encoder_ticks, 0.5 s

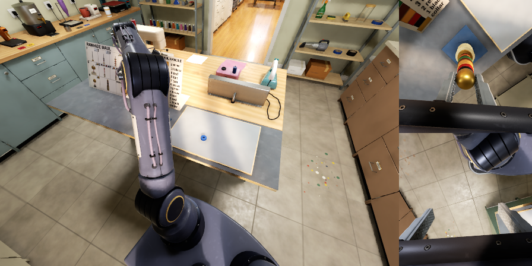R joints -32 -30 -3 104 -21 115 22, 179 -279 350, 0 0 -100, 0 100 0, 110. L joints 6 28 -64 58 15 90 84, 368 592 246, -1 0 -100, -57 -82 1, 32. Torso joints 505. Camera 33 44 653, 51 36 -78, 57 -82 0
1679,1706,2013,3227,1811,3360,2303,110,2120,2361,1325,2712,2220,3070,3008,32,505

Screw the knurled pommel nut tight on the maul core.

1678,1707,2014,3227,1811,3360,2303,110,2176,2315,1474,2721,2124,3050,2389,0,505
